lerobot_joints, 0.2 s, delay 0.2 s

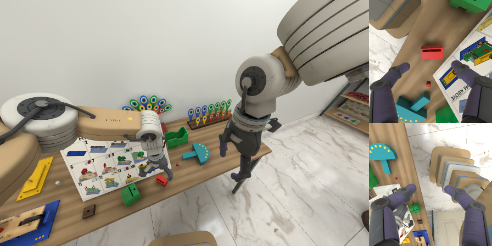R joints 137 22 -101 129 -67 37 16, 269 -154 1096, 0 1 -100, -100 -7 0, 50, tips 0 -33 146, 0 33 147. L joints 95 -5 -118 78 -63 9 47, 390 63 852, 0 0 -100, 60 80 0, 74, tips 0 46 146, 0 -45 147. Torso joints 523. Base. Head -7 41. Camera 104 -11 1401, 75 -9 -66, -12 -99 0
{"right_j1.pos": 136.7, "right_j2.pos": 22.4, "right_j3.pos": -100.8, "right_j4.pos": 128.8, "right_j5.pos": -66.7, "right_j6.pos": 36.7, "right_j7.pos": 16.0, "right_grip.pos": 39, "right_thumb_x.pos": 0.0, "right_thumb_y.pos": -33.3, "right_thumb_z.pos": 145.6, "right_index_x.pos": 0.0, "right_index_y.pos": 32.8, "right_index_z.pos": 146.5, "left_j1.pos": 95.0, "left_j2.pos": -4.6, "left_j3.pos": -118.3, "left_j4.pos": 77.9, "left_j5.pos": -62.6, "left_j6.pos": 9.4, "left_j7.pos": 46.8, "left_grip.pos": 59, "left_thumb_x.pos": 0.0, "left_thumb_y.pos": 45.9, "left_thumb_z.pos": 146.4, "left_index_x.pos": 0.0, "left_index_y.pos": -45.0, "left_index_z.pos": 146.7, "t1.pos": 523.3, "forward.pos": 0.0, "left.pos": 0.0, "turn_left.pos": 0.0, "pan.pos": -7.1, "tilt.pos": 40.9}

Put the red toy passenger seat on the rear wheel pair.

{"right_j1.pos": 136.7, "right_j2.pos": 22.4, "right_j3.pos": -100.8, "right_j4.pos": 128.8, "right_j5.pos": -66.7, "right_j6.pos": 36.7, "right_j7.pos": 16.0, "right_grip.pos": 39, "right_thumb_x.pos": 0.0, "right_thumb_y.pos": -33.2, "right_thumb_z.pos": 145.5, "right_index_x.pos": 0.0, "right_index_y.pos": 32.8, "right_index_z.pos": 146.4, "left_j1.pos": 92.7, "left_j2.pos": -4.5, "left_j3.pos": -119.7, "left_j4.pos": 75.9, "left_j5.pos": -61.2, "left_j6.pos": 8.3, "left_j7.pos": 45.5, "left_grip.pos": 59, "left_thumb_x.pos": 0.0, "left_thumb_y.pos": 45.6, "left_thumb_z.pos": 146.4, "left_index_x.pos": 0.0, "left_index_y.pos": -45.5, "left_index_z.pos": 146.9, "t1.pos": 523.3, "forward.pos": 0.0, "left.pos": 0.0, "turn_left.pos": 0.0, "pan.pos": -7.1, "tilt.pos": 40.9}
